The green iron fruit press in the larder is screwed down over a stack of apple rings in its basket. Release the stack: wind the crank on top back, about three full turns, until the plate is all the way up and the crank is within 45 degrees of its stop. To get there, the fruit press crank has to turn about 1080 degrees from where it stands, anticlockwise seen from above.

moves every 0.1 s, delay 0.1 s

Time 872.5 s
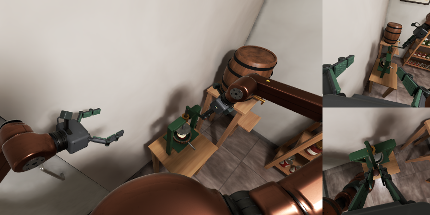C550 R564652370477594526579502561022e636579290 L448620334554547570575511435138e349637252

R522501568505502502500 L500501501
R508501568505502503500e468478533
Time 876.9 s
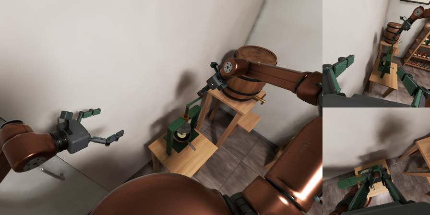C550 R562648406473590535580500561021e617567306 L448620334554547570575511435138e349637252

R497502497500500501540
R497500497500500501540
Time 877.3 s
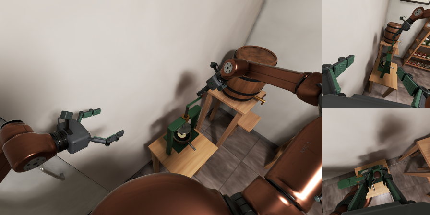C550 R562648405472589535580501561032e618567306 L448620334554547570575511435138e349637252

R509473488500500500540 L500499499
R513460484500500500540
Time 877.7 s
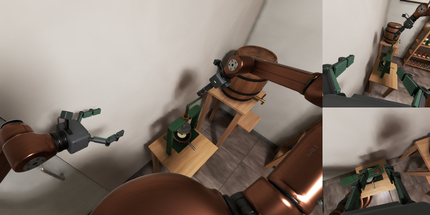C550 R565638401472589536580501560067e623567299 L448620334554547570575511435138e349637252

R511463485
R506478491
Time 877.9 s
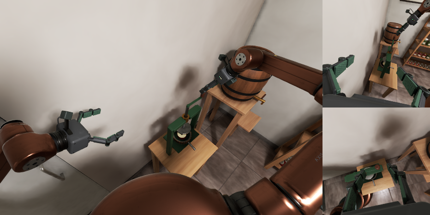C550 R567630398472589536580501561085e626567296 L448620334554547570575511435138e349637252

hold
hold
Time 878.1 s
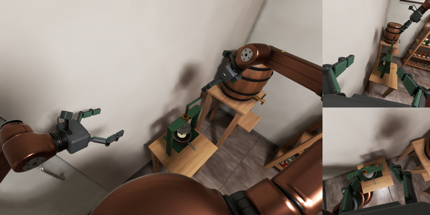C550 R568626397472589535580501561101e626567295 L448620334554547570575511435138e349637252

R500500500
hold
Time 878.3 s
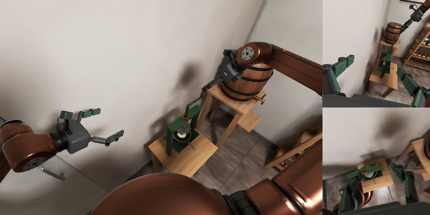C550 R569626396472589535580501561100e626567295 L448620334554547570575511435138e349637252

hold
hold
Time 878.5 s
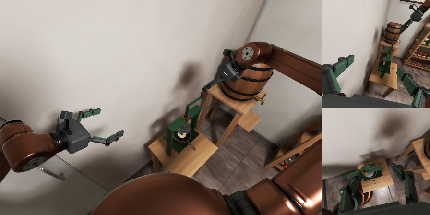C550 R569626396472589535580501561100e626567295 L448620334554547570575511435138e349637252

hold
hold
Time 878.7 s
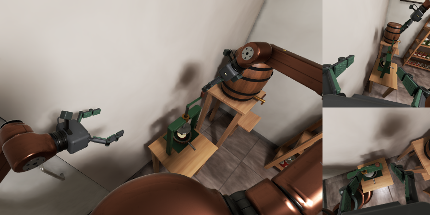C550 R569626396472589535580501561100e626567295 L448620334554547570575511435138e349637252

hold
hold
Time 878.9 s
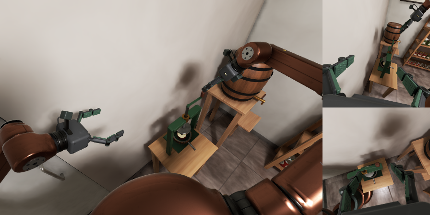C550 R569626396472589535580501561100e626567295 L448620334554547570575511435138e349637252

hold
hold
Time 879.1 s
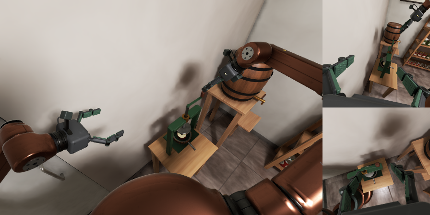C550 R569626396472589535580501561100e626567295 L448620334554547570575511435138e349637252

done
